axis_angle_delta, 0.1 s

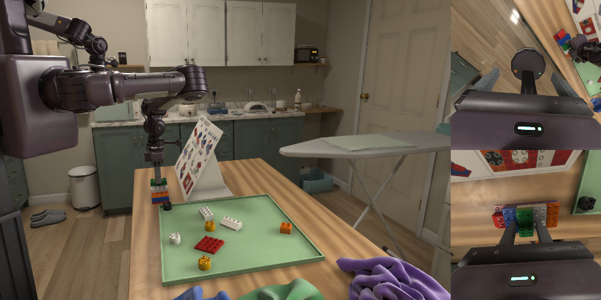R 408 -163 71, 0 0 -100, -71 -71 0, 40. L 370 66 370, 0 0 -100, 0 -100 0, 110. Base. Camera -440 -956 497, 84 48 -27, 49 -87 -1

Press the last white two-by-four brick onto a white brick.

right position: -0.5 -1.8 1.6; rotation: 0.10 -0.65 0.75 0.7; gripper: 7.4
left position: 0.0 0.1 0.0
base: 0.0 0.0 0.0
